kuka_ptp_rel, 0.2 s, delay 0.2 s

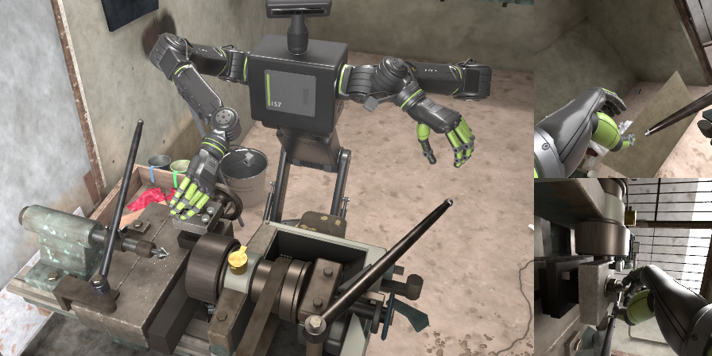R joints 123 12 -121 83 -125 61 -142, 662 -79 1174, 53 -59 -61, 81 57 15, 19, tips 15 26 124, 21 78 125, 5 41 112, -12 92 122, -27 92 108. L joints 139 65 -108 110 51 -116 82, 442 469 1274, 18 38 -91, -40 -81 -42, 47, tips 15 -16 124, 21 -77 125, 3 -78 125, -12 -79 122, -27 -80 109. Torso joints 438. Camera 1326 412 1940, -70 -29 -66, -35 94 -4

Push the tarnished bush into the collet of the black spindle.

R: PTP_REL {A1 0.05, A2 1.08, A3 -1.66, A4 3.38, A5 -6.92, A6 -0.78, A7 1.88}
R: GRIP(18.5)
L: PTP_REL {A1 0.02, A2 0.08, A3 0.00, A4 -0.02, A5 -0.03, A6 0.05, A7 -0.07}
